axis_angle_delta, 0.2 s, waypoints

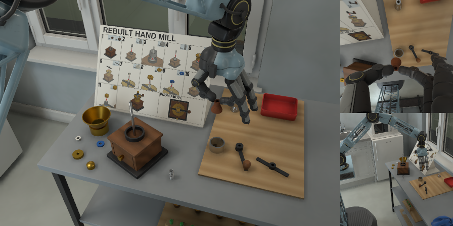R 809 -218 192, 0 0 -100, -16 -99 0, 10, tips 0 -19 158, 30 97 176, 0 15 160, -30 95 176. Base. Camera 107 -351 769, 70 28 -66, 35 -94 -3

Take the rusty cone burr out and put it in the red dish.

position: 2.3 -4.4 -2.0; rotation: 0.00 -0.01 -1.00 16.0; gripper: 0.0; thumb: 0.0 0.5 -0.2; index: 0.0 0.0 0.0; middle: 0.0 -0.8 -0.4; ring: 0.0 0.0 0.0
